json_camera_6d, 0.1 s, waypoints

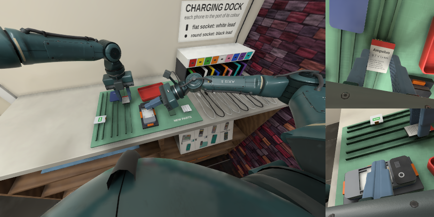R -62 -10 462, -88 43 21, -20 -73 66, 0. L -180 -51 519, 1 68 73, 96 -21 18, 33. Base. Head -15 47. Camera 393, 0 -68 -74
{"right": {"position": [-0.062, -0.010, 0.462], "rotation": [-0.430, -0.538, -0.725, -0.197, -0.728, 0.657], "gripper": 0.000}, "left": {"position": [-0.180, -0.051, 0.519], "rotation": [-0.273, -0.700, 0.660, 0.962, -0.207, 0.179], "gripper": 0.033}, "base": [0.000, 0.000, 0.000], "head": [-0.263, 0.828]}

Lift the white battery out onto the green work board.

{"right": {"position": [-0.061, -0.007, 0.461], "rotation": [-0.429, -0.534, -0.728, -0.207, -0.727, 0.655], "gripper": 0.000}, "left": {"position": [-0.183, -0.048, 0.530], "rotation": [-0.273, -0.705, 0.654, 0.962, -0.207, 0.179], "gripper": 0.000}, "base": [0.000, 0.000, 0.000], "head": [-0.252, 0.824]}
